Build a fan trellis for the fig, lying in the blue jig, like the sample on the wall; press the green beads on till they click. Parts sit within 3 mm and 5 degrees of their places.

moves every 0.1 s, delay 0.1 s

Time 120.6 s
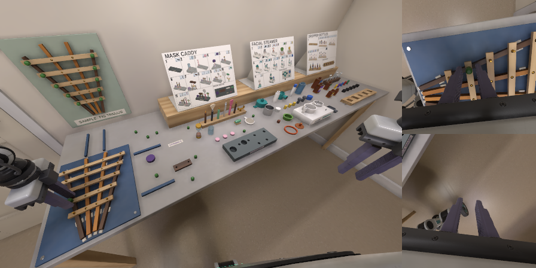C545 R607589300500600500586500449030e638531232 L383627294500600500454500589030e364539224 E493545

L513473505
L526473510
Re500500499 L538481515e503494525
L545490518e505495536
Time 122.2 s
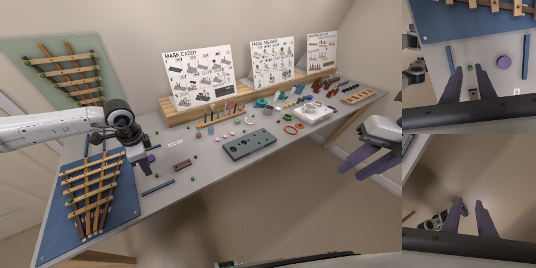C545 R607589300500600500586500449030e638531232 L451620321499600499454500589030e392540279 E493545

L501514500
hold
hold
hold
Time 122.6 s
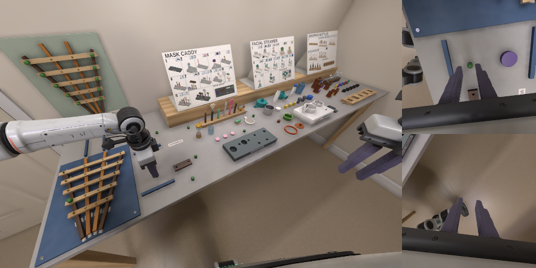C545 R607589300500600500586500449030e638531232 L452625322500600500454500589030e393541279 E493545

L499509502
L499518503
L499522501
L500520500
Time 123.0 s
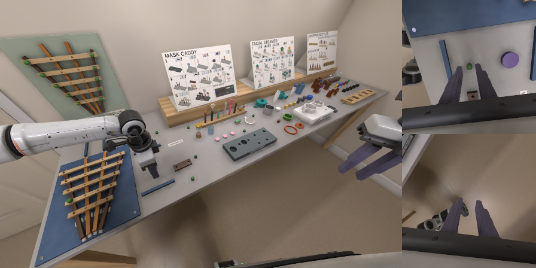C545 R607589300500600500586500449030e638531232 L452631322500600500454500589030e393545279 E493545

L500512500
hold
hold
L500500500500500499470
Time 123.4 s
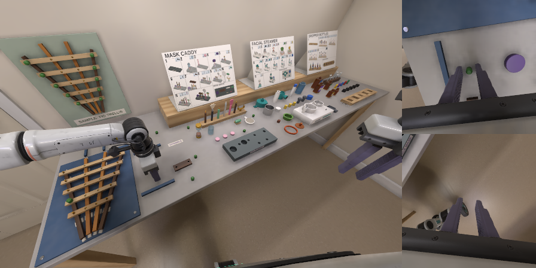C545 R607589300500600500586500449030e638531232 L452634322500600500454500589030e394546279 E493545

hold
hold
hold
hold
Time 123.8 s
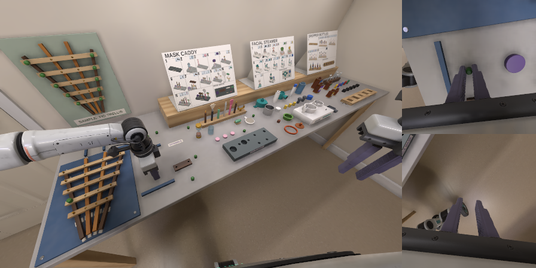C545 R607589300500600500586500449030e638531232 L452634322501600500454500589014e394546279 E493545

hold
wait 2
L500489500
L499477500
L494466496
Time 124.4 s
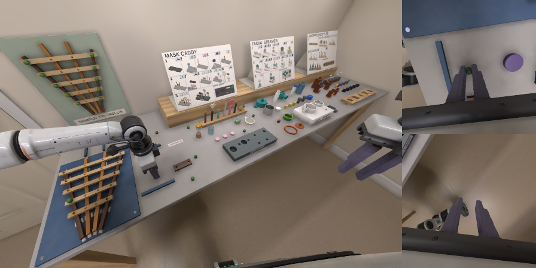C545 R607589300500600500586500449030e638531232 L452629322501600500454500589014e393544279 E493545

L486461491
L474467484
L463478477
L457488473
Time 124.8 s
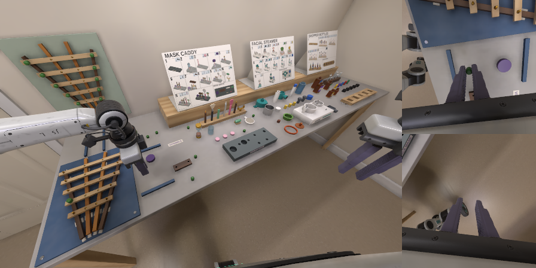C545 R607589300500600500586500449030e638531232 L441616316501600501454500589014e382537269 E493545

L456494472e469494459
L456498472e473496457
L456500472e476499455
L455501472e480501453
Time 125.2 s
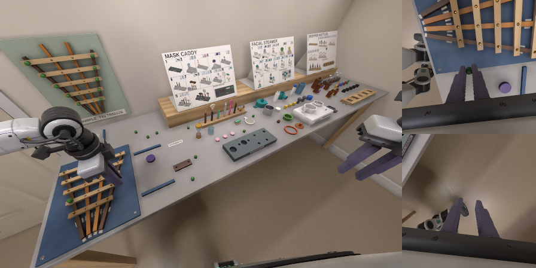C545 R607589300500600500586500449030e638531232 L422614303501600500454500589014e370536249 E493545

L455501473e483500451
L455502473
L456504473
L458510474
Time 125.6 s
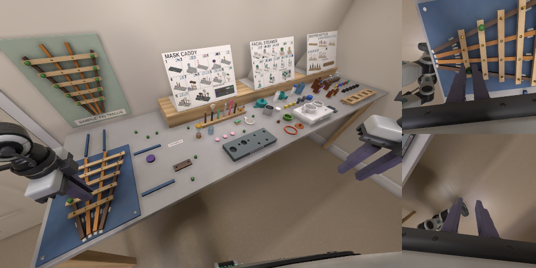C545 R607589300500600500586500449030e638531232 L402615291501600500454500589014e364537227 E493545

L463515477
L477519485
L492520495500500501500
L499513500
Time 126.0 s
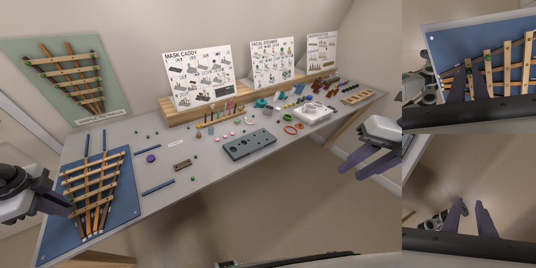C545 R607589300500600500586500449030e638531232 L391624285500600500454500589014e363538217 E493545

hold
hold
L500501500
L500502500
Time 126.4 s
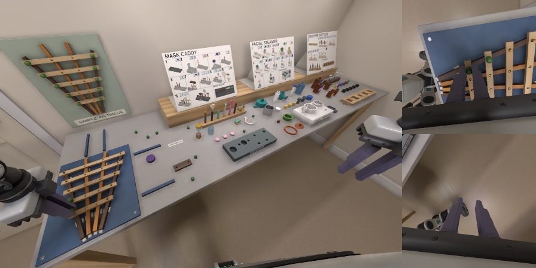C545 R607589300500600500586500449030e638531232 L392624285500600500454500589014e363538218 E493545

L500503500
L501503500
L501504500
L500505500
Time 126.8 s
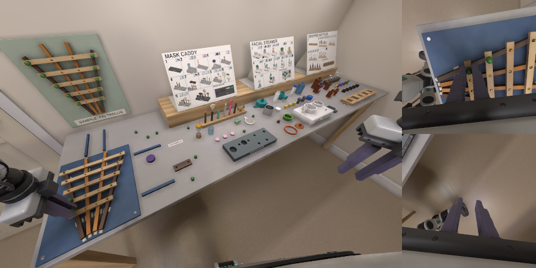C545 R607589300500600500586500449030e638531232 L392626285500600500454500589014e363538218 E493545

L500504499
L500505499
hold
hold
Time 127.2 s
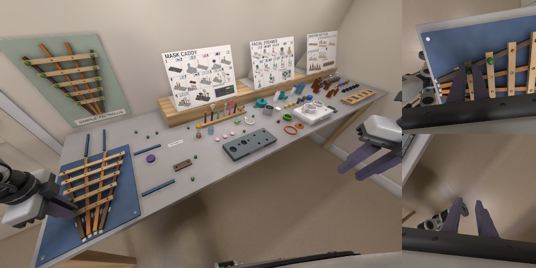C545 R607589300500600500586500449030e638531232 L392627285500600500454500589014e363538218 E493545

hold
L500503501
L500505501
L500505500
L500506500501500500500
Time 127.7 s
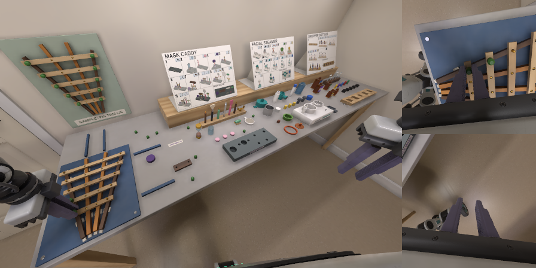C545 R607589301500600500586500449030e638531232 L392628285500600500454500589014e363539219 E493545

hold
hold
hold
L500503500
L500500500
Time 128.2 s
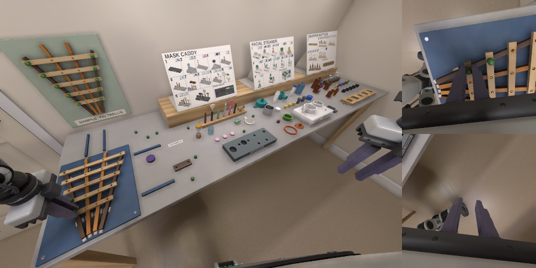C545 R607589301500600500586500449030e638531232 L391628285500600501454499589014e363539218 E493545

L500498500
L500497500
L500497500
hold
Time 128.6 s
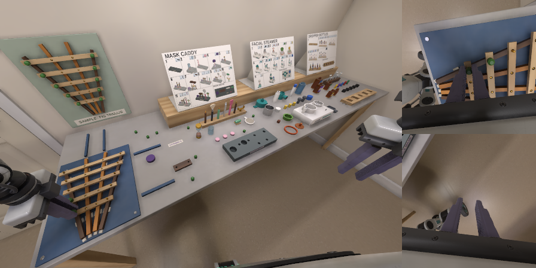C545 R607589300500600500586500449030e638531232 L392627285500600501454499589014e363538218 E493545

hold
L500501500
L500503500500500500516
hold
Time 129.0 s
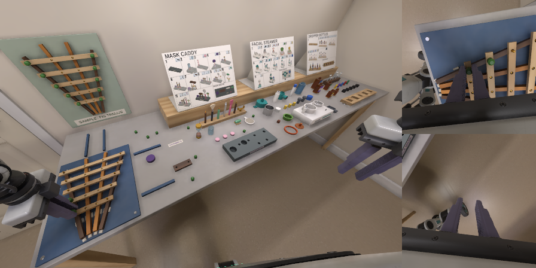C545 R607589300500600500586500449030e638531232 L392627285500600501454500589014e363539218 E493545

hold
hold
hold
hold
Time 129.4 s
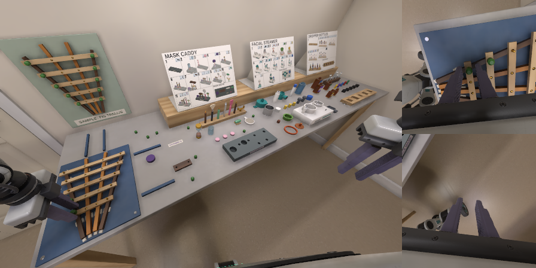C545 R607589300500600500586500449030e638531232 L392628285500600501454500589030e363539218 E493545

L500489500
L502477501
L515472505
L531473510
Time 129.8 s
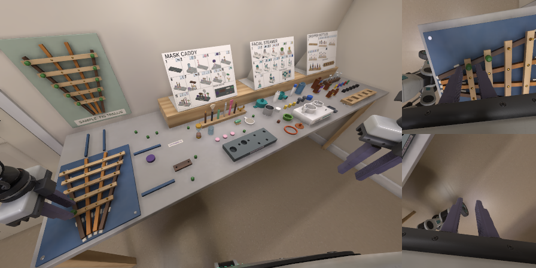C545 R607589301500600500586500449030e638531232 L394620286500600501454499589030e363538218 E493545

L543481514
L549492516e504497547
L552498517e509496552
L552499518e514498553
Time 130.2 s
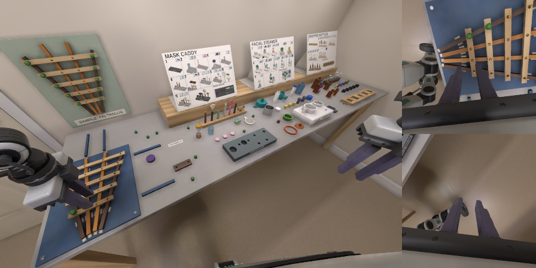C545 R607589300500600500586500449030e638531232 L415615292500600501454499589030e366537237 E493545

L553500517e518499553
L553500517
L552500517
L552500518
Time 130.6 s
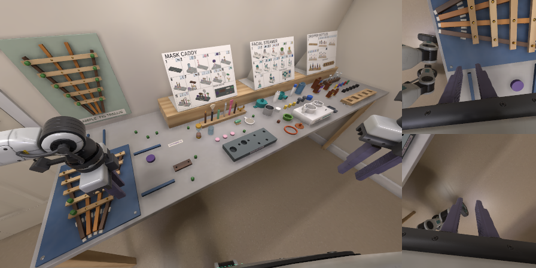C545 R607589300500600500586500449030e638531232 L438615300500600500454500589030e375537260 E493545

L553500518
L553500517e539499543
L552500517
L552500517
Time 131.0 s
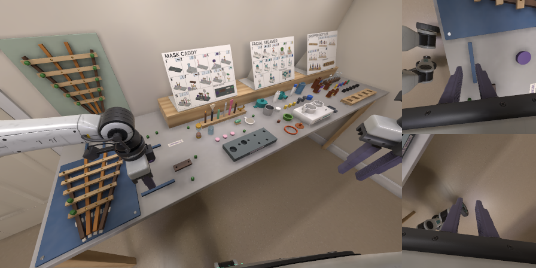C545 R607589300500600500586500449030e638531232 L464614309500600500454500589030e393537279 E493545

L552501517500500499500
L551504518
L550510517
L545517515
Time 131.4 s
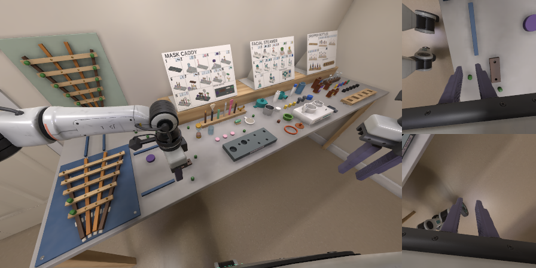C545 R607589300500600500586500449030e638531232 L484616315500600499454501589030e414539291 E493545

L528522510
L510523504
L500516501
hold
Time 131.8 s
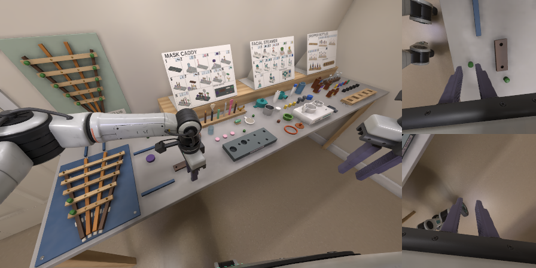C545 R607589300500600500586500449030e638531232 L491625318500600500454500589030e422544293 E493545

hold
hold
L500509502
L500518504
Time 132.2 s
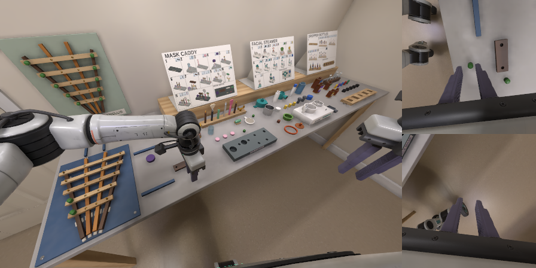C545 R607589300500600500586500449030e638531232 L491626318500600500454500589030e421545293 E493545

L500522503
L500520501
L499512500
hold
